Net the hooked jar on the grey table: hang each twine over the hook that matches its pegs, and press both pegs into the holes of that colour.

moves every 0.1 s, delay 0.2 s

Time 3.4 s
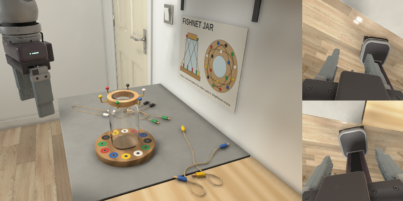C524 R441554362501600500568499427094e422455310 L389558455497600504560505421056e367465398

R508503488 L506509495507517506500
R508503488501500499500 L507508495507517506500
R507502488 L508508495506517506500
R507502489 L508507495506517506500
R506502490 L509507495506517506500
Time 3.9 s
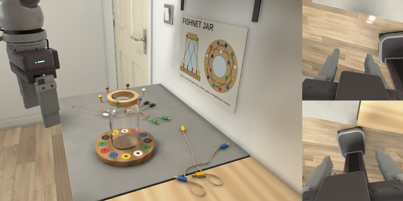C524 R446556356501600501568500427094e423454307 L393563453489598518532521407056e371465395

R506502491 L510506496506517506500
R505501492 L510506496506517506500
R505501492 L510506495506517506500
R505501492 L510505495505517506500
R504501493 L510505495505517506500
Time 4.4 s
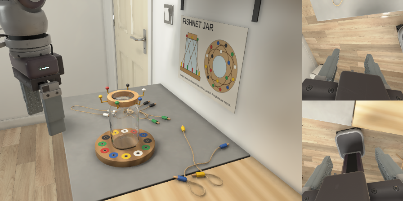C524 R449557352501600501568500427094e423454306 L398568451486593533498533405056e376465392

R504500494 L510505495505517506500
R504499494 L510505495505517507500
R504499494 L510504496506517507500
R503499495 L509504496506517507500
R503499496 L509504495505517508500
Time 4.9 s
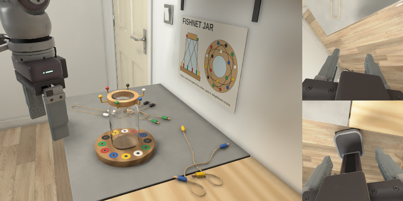C524 R452558349501600501568500427094e424454304 L404571449486588546464539415056e381467390

R503499496 L509504495505516508500
R504498496 L509504496506516508500
R504498496 L509504496506516508500
R503498496 L509504496505516508500
R503498496 L510504496505516508500
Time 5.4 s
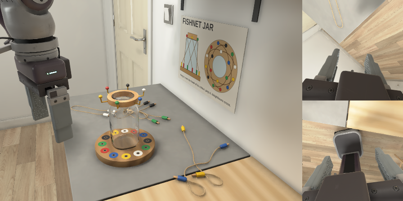C524 R454557347501600501568500427094e424453304 L409574447490580559432537437056e386470388

R504497496 L511504497506516508500
R504497496 L512505496506516508500
R504497495 L514506495506517508500
R504497495 L514506495506517508500
R504497495 L515507495505517507500
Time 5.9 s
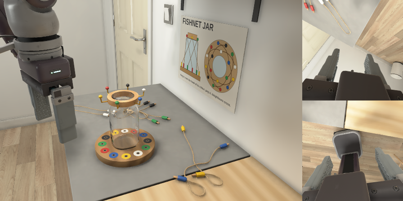C524 R457556345501600501568500427094e425453302 L416577446497572569411530465056e391474386

R504497496 L516508494505517507500
R505498495 L518509493505517507500
R505498494 L519509492505517507500
R505497494 L519511490505517507500
R505497494499500500500 L520512490505517507500
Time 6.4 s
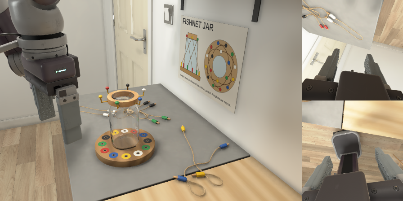C524 R459555343501600501568500427094e425453301 L425582443509567574402519494056e397480385

R505497494 L520513489504517506500
R505497494 L521514488504517506500
R505497494500500500500 L521514488504517506500
R505498494 L519513488504515505500
R504498495e501501500 L515510490503512504500e511510500
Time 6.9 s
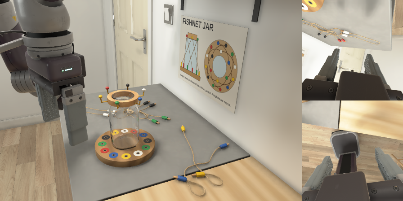C524 R462554340501600500568499427094e425453300 L437589437524563574404505526056e403488384

R502498496e501500499 L509507492502509503500
L505504495
R499499499 L501501498500502500500
hold
L499499500
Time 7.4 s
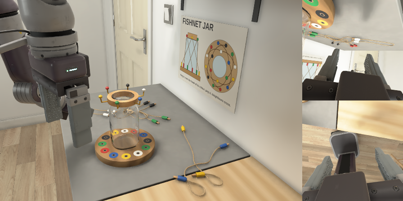C524 R464554338501600500568499427094e426453299 L442593434531562573408500539056e407491383

hold
hold
hold
R498498499 L498498500
hold
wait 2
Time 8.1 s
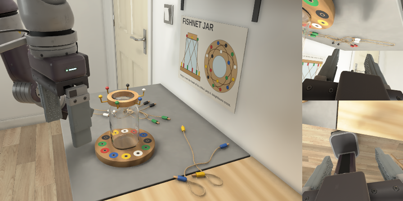C524 R464553338501600500568499427094e425453299 L442593434531562572408500540056e407491383

hold
R499497499 L500497499
R499491499e501492500 L499491499e500492500
R499487499e501486501 L499486499e501487500
R499488500e502487502 L499487500e501488501
hold
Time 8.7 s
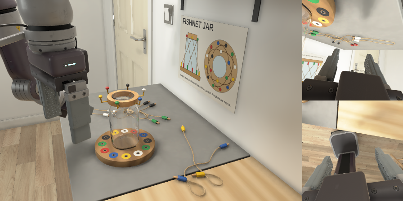C524 R464550338501600500568499427094e425449299 L442589434531562572408500540056e406487383

hold
hold
hold
hold
L499499499 B500501500
B503505497
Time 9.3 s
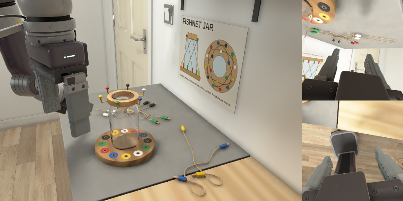C524 R464549338501600500568499427094e425448299 L442588434531562572408500540056e407486383

B508512493
B513520488
B518527484
B522534480
B526541476
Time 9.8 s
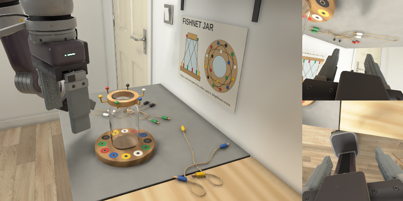C524 R463549344501600500566499424094e423448307 L444588440533561571410500543056e407486392

B530547472
B534551469
B536554467
B538556466
B538558466
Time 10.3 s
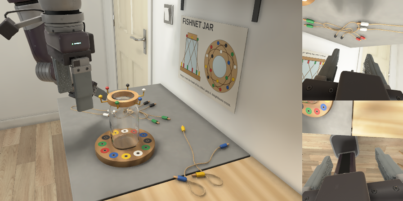C524 R461549364501600500557499418094e418448331 L453588462541562567415500552056e411486417

R499499500 B538558466
B538557466
B536554467
B534551469
B531547472
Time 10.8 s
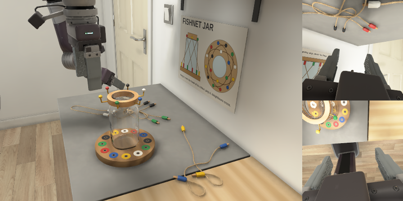C524 R463549389501600499546499411094e416448361 L467589487549562561422500562056e420486447

B527542475
B523536479
B518529483
B514521487
B509513492
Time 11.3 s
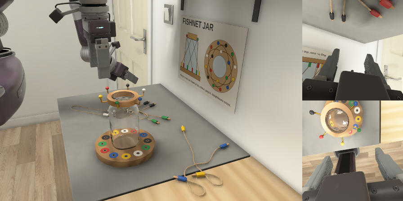C524 R465549406501600499538499408094e416448382 L478589503554562557428500569056e428486467

hold
hold
hold
hold
hold
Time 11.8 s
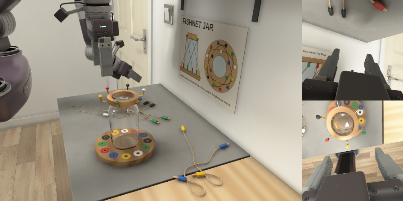C524 R466549407501600500537499407094e416448385 L480588504555561556429500570056e429486470

hold
hold
hold
hold
L503503498500500501500
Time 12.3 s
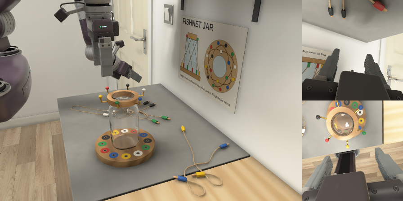C524 R466549408501600499537499407094e416448385 L480588505555562556429500570056e429486470

L509508495499500501500
L517515491498500502500
L523521487498499502500
L526524485500499500500
L525524484502500498500
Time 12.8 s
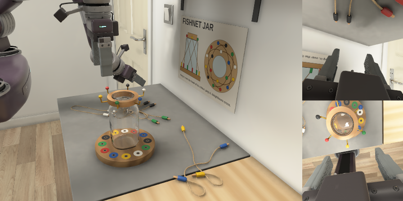C524 R466549408501600499537499407094e416448385 L487595502553564555428499569056e434492468

L518518488502500497500
L511510493
L504504497
hold
hold
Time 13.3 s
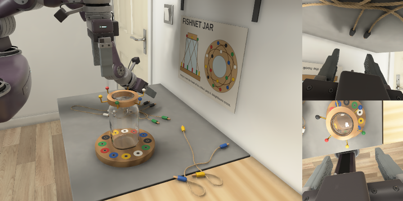C524 R466549408501600500537499407094e416448385 L496603497554562557427500569056e438504463

hold
L501502500500501500472
L503507501
L504513502500503500500
L505519502500504499500
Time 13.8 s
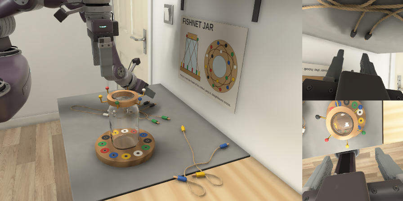C524 R466549408501600500537499407094e416448385 L497605497555562557428500570028e439505464

L504522501499505499500
L502521500499504500500
L501516500
L500510500500501499500
L499504500
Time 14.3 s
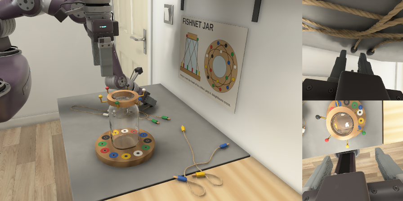C524 R466549408501600500537499407094e416448385 L499616497558562553433500574028e441515466

hold
hold
L499499500500500500472
hold
hold
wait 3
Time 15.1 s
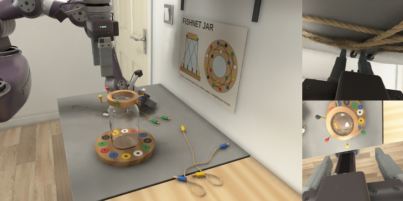C524 R466549408501600500537499407094e416448385 L499617497559561553433500574019e441516466

hold
hold
L499493500
R500500501 L499485500
R503501503499497497500 L498480501496498499500
R507503505498493494500 L498478502492495498500
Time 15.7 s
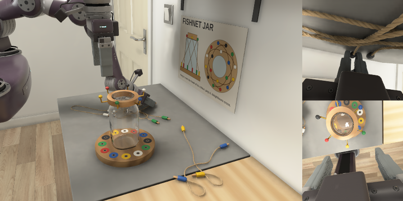C524 R466549408501600500537499407094e416448385 L499614497559561553433501574012e440514466

R513505509497490490500 L498481503488492497500
R519506514496488487500 L498484504486490496500
R523506518497486486500 L497484503485489496500
R525506520499486486496 L495484501484489497500
R527506522500486487500 L494482500484490496500
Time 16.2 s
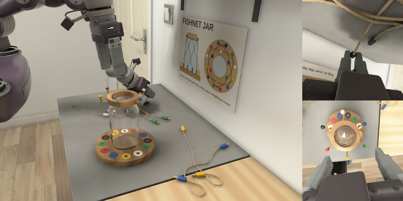C524 R475552414519598496553486416094e419450389 L498605498556568547424520562012e437502469

R527507525501485487496 L493481500484490496500
R528506528503485487500 L493480500484489496500
R529506530504485487497 L492479500485488497500
R529507532504484488500 L493477500485489497500
R528507533505483489497 L493476500485489496500
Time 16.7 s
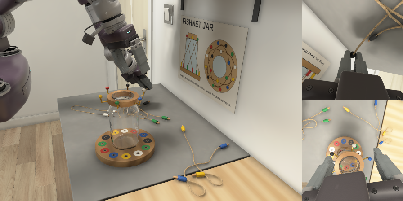C524 R490556428540591507569474432085e426454396 L495594498553577536416541536012e431489473

R526507533506483490500 L493476501485488496500
R525507533507483492497 L492476501485488496500
R523507533507483493500 L494474502485488496500
R522507533507482493500 L495474503485488496500
R519507532507482494500 L495474504485488496500
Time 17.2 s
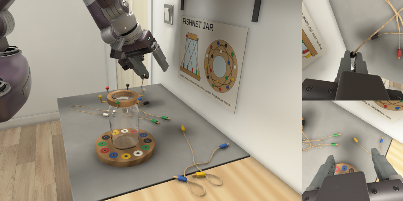C524 R504561446548583529583469454079e437462403 L492581499553581526416554504012e422478476

R515508531507482496500 L496474505486488495500
R510510529507481498500 L497473506486488495500
R506511528506481499500 L497474505485488496500
R502512526506481500500 L497474504485489497500
R498512524506481501500 L497474504485489497500
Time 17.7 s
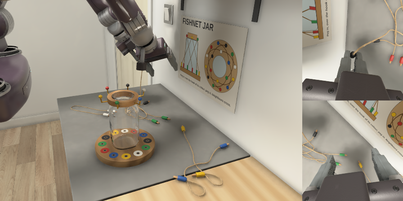C524 R511567463537576553593468481079e449471408 L491567501555582515424557470012e413469479

R494514521505481502500 L496474503485488497500
R491516518504482503500 L494473501484488498500
R487517515503482504500 L493473499484489499500
R484518513503482505500 L492472497484489499500
R482520509502482506500 L490471495484490500500
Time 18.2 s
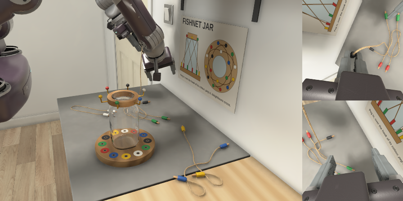C524 R507576474512573567596473511079e458483412 L488553502557582504436548439012e406459481

R480522506501483507500 L488469493484490500500
R479524504500484508500 L486468490483490501500
R479523502499485507500 L485468488484491502500
R485517500500489505500 L489477491489494501500
R491510499500494503500 L493485494493496501500
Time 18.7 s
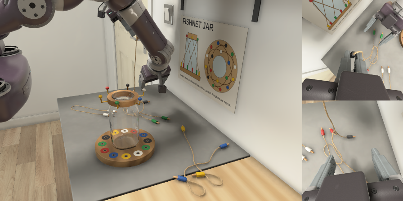C524 R497589478482572566590486541079e465497415 L482537498558581491450526417012e395452479

R491511498499494503500 L492484493493496501500
R487515497499491505500 L488478489491495501500
R484521496498489506500 L483471485489494502500
R484523495498489506500 L480467483487494502500
R487519495498492505500 L483473486490495502500
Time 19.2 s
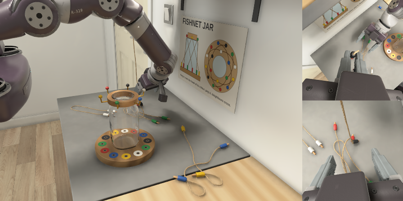C524 R491597477465572561584494555079e467507417 L477526493558580483458511410012e387449476

R492512496499495503500 L489483491493497501500
R496506498 L495492495
L498497498
R499499500500500500500
hold
